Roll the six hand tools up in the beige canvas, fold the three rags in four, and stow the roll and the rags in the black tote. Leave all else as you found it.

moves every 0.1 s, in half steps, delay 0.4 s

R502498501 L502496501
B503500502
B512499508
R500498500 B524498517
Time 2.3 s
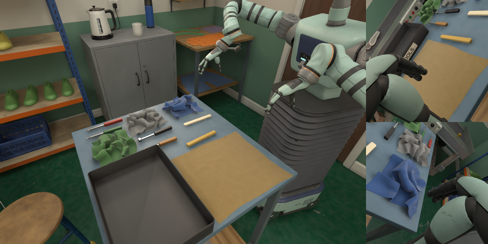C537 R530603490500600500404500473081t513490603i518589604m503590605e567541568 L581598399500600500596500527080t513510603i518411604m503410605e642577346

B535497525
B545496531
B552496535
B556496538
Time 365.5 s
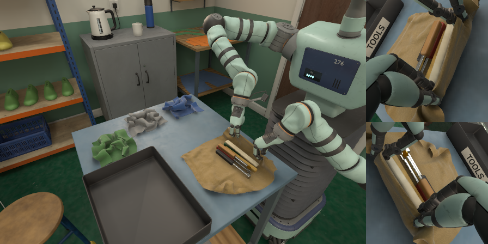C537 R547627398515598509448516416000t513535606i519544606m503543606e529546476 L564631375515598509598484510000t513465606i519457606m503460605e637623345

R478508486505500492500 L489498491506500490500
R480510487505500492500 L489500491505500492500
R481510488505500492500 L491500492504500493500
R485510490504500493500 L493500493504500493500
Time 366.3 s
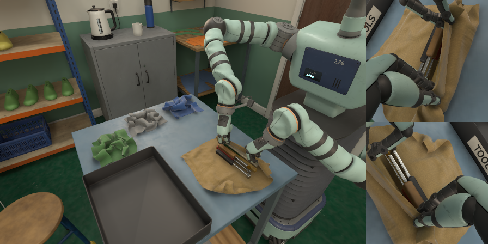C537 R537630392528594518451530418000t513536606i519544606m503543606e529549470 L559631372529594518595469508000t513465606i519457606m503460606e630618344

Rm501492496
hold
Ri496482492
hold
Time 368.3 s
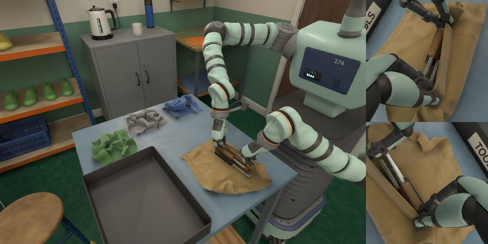C537 R533631389531593520453533418000t513535606i519543606m503541605e529551467 L555632369532593520594466507000t513465606i519457606m503460606e627615344

L502496501
hold
hold
hold
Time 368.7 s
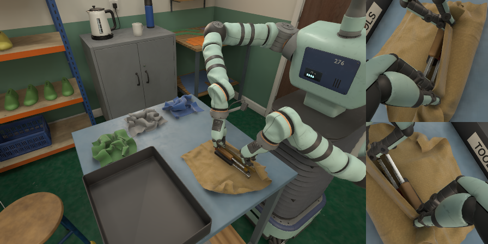C537 R533631389531593519453533418000t513535606i519543606m503541605e529552467 L555632369532593520594466507000t513465606i519457606m503460606e627615344

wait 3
R499500502499500506500 L500496500497500505500i496518492
R499500502496500510500t501517493i497489495m501498498 L498496499494500510500t501484494i497511496m501502498
R500498500494500510500t500500498i498503499m500509500 L498496499494500510500t500501498i499494500m500491499
R498498499493500512500t500487499i500514501m500513501 L498496499494500510500t500513499i499487500m501485500e505512510
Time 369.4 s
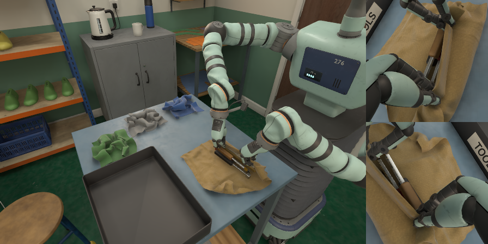C537 R533631389531593519453533418000t513535606i519543606m503541605e529552467 L555632369532593520594466507000t513465606i519457606m503460606e627615344

R500496500493500512500t500485499i500513499m500512500e501492498 L499496502493500512500t500516499i500484500m501485500
R501496498493500512500t500486499i500514499m500515501 L499496502493500512500i500489499
R501496498493500512500t500494500i499510499m501512500 L497496501493500512500t500506500i500496499
R501496498494500510500i499505500m501509500 L498498499494500510500
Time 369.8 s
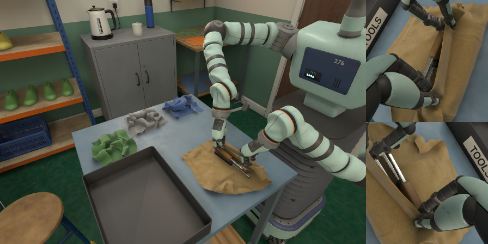C537 R532631388525595516451527417000t512535605i518546606m503545604e529551467 L554632368526595516596473509000t512465605i518454606m503455605e628616344

R501496498494500510500i500499500m501506500 L498496499494500510500i500501500
R499496497494500510500 L497496498494500510500
R497496498493500512500i500497501m500500501 L495496497493500512500
R497496498492500514500m499496501 L492496497492500514500
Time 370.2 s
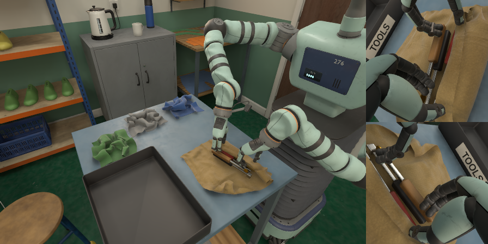C537 R531631388517598511449518416028t513520604i518561605m504560605e529549468 L553632368517598510598482510025t512479604i518442605m504442605e630619346

R495494497492500514500i500499500m499494500 L492496495493500512500
R495492497493500512500 L493494493493500512500
R497490498495500508500 L493490493494500510500
R496486500497500505500m500499500 L494484494
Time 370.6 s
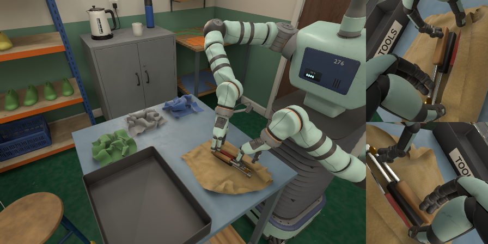C537 R530631387507600505447508415028t513520605i518558606m504562605e529550470 L551631367507600504599492511025t513480605i518443605m504442605e632620346

R493480503498500503500 L495478492498500503500
R495476504 L498474492
R495474504 L500474493
R495476504e502482504 L500476493
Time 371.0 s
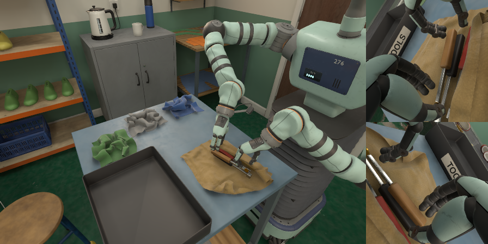C537 R529629386500600501447501415025t513520605i518558605m503558605e528551471 L549630366501600500599499511025t513480605i518443605m504442605e633621345

R498482503e503484499 L499480494
R499488502 L499486497
R500492500 L501492498
hold
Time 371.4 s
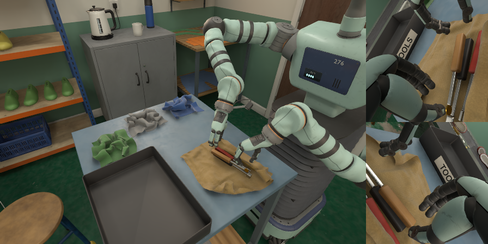C537 R527625386499600500447500415025t513520605i518558605m503558605e528548472 L548625364500600500599500511025t513480605i518443605m504442605e631619344

R502496501 L502496501
hold
L502496501
hold
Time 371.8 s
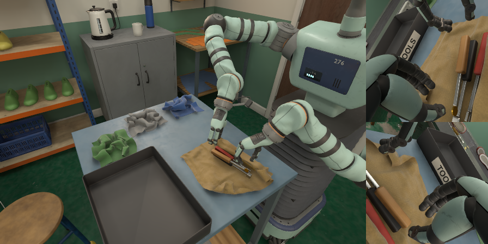C537 R526623387499600500447500415025t513520605i518558605m503558605e529546473 L547623363500600500599500511025t513480605i518443605m504442605e630617343

hold
hold
hold
hold
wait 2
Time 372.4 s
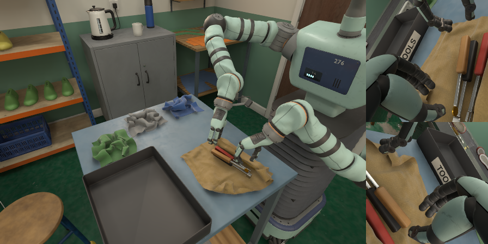C537 R526623387499600500447500415025t513520605i518558605m503558605e529546473 L547623363500600500599500511025t513480605i518443605m504442605e630617343

hold
hold
hold
hold
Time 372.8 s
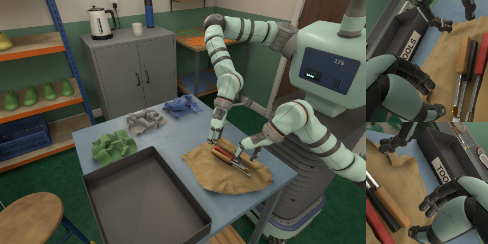C537 R526623387500600500447500415025t513520605i518558605m503558605e529546473 L547623363500600500599500511025t513480605i518443605m504442605e630617343

hold
hold
hold
hold
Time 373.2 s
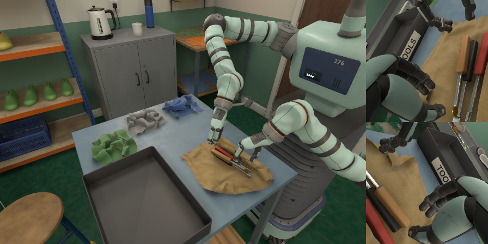C537 R526623387500600500447500415025t513520605i518558605m503558605e529546473 L547623363500600500599500511025t513480605i518443605m504442605e630617343

hold
hold
hold
B503500500
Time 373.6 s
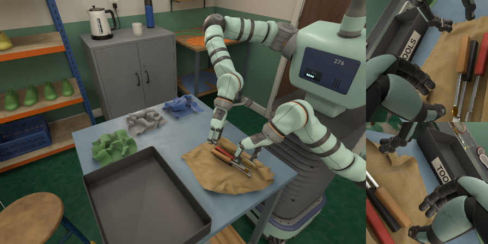C537 R526623387500600500447500415025t513520605i518558605m503558605e529546473 L547623363500600500599500511025t513480605i518443605m504442605e630617343

B512500500
B525500501
B532500501
B530500501
B518500501
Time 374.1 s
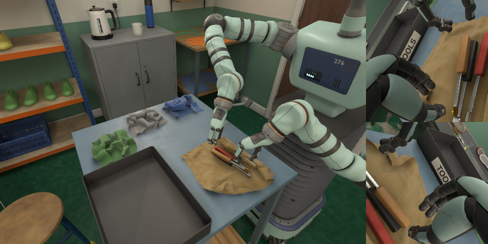C537 R526623387499600500447500415025t513520605i518558605m503558605e529546472 L547623363500600500599500511025t513480605i518443605m504442605e630617343

hold
hold
hold
hold
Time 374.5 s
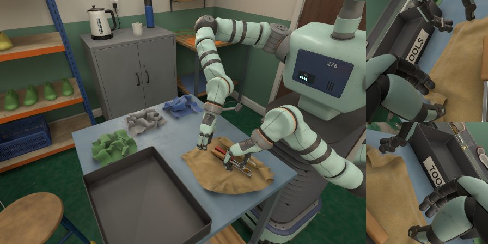C537 R515624379500600501447501415025t513520605i518558605m503558605e518546466 L536624355501600500599499511025t513480605i518443605m504442605e620617337

hold
hold
hold
hold
